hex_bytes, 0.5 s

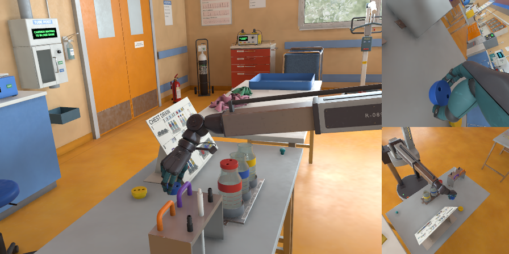R -97 542 1056, -27 95 17, -53 0 -85, 51, tips 15 13 122, 24 79 123, 6 78 123, -8 29 70, -16 30 61. Base. Camera 1374, -2 30 95, 100 6 0

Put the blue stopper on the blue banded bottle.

84865F4B098E817C599B98008008008008008008008008008027F47D67F87FC7EA800800800
